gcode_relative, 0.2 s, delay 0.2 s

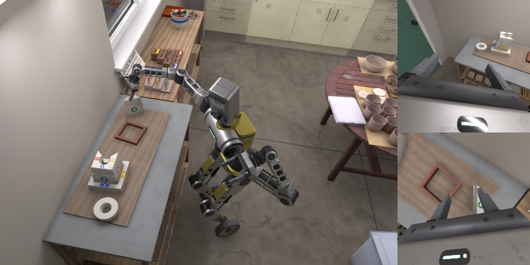R 487 -585 228, 42 11 -90, 23 -97 0, 64. L 183 335 462, 93 -4 -36, -14 -96 -25, 110. Base. Camera 622 980 1613, -26 -60 -75, -94 35 4

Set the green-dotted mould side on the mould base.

T1 G91 G1 X-9.7 Y-18.1 Z-14.2 A-0.5 B3.8 C-3.8 S63.5
